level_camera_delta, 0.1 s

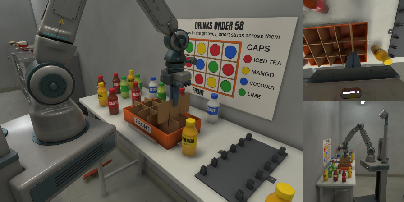R 80 290 667, 0 100 0, 63 0 -78, 1. Base. Camera 434, -1 39 92, 100 2 0

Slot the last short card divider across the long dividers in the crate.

R500526499500500500499 B500500500
